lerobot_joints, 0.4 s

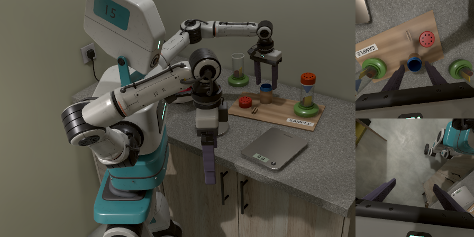R joints 5 138 18 89 141 -108 13, 324 -392 383, 0 0 -100, 0 100 0, 128. L joints 110 60 -112 70 97 -88 62, 524 491 96, 4 6 -100, -80 59 0, 69. Torso joints 386. Base. Camera 386 -1257 1076, -13 83 -54, 99 9 -10
{"right_j1.pos": 5.4, "right_j2.pos": 138.1, "right_j3.pos": 17.7, "right_j4.pos": 89.2, "right_j5.pos": 140.6, "right_j6.pos": -107.6, "right_j7.pos": 13.2, "right_grip.pos": 100, "left_j1.pos": 110.3, "left_j2.pos": 59.7, "left_j3.pos": -112.2, "left_j4.pos": 69.9, "left_j5.pos": 97.4, "left_j6.pos": -87.7, "left_j7.pos": 61.8, "left_grip.pos": 54, "t1.pos": 386.3, "forward.pos": 0.0, "left.pos": 0.0, "turn_left.pos": 0.0}

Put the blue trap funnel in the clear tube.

{"right_j1.pos": 5.4, "right_j2.pos": 138.1, "right_j3.pos": 17.7, "right_j4.pos": 89.2, "right_j5.pos": 140.6, "right_j6.pos": -107.6, "right_j7.pos": 13.2, "right_grip.pos": 100, "left_j1.pos": 109.6, "left_j2.pos": 59.8, "left_j3.pos": -112.2, "left_j4.pos": 70.1, "left_j5.pos": 97.3, "left_j6.pos": -86.9, "left_j7.pos": 61.9, "left_grip.pos": 54, "t1.pos": 386.3, "forward.pos": 0.0, "left.pos": 0.0, "turn_left.pos": 0.0}
